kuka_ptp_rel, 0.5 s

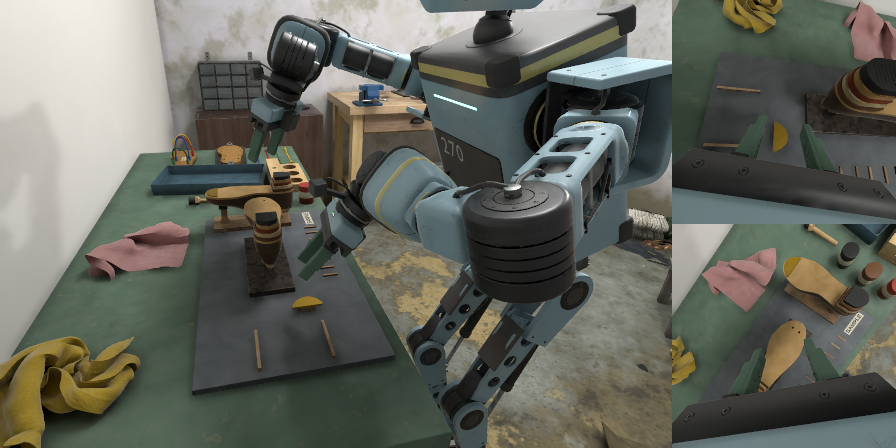R joints 130 21 -98 100 -95 97 118, 520 -107 259, 31 -26 -91, -66 -75 -1, 55. L joints 102 41 -98 130 -145 80 88, 472 125 115, 63 -9 -77, -14 -99 0, 47. Torso joints 449. Base. Camera 574 749 501, -22 -87 -44, -97 24 1

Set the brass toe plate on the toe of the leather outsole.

R: PTP_REL {A1 1.09, A2 15.61, A3 -0.64, A4 15.41, A5 -9.34, A6 -6.75, A7 -18.29}
L: PTP_REL {A1 -4.21, A2 -5.05, A3 -0.93, A4 -3.97, A5 -2.74, A6 5.11, A7 7.66}
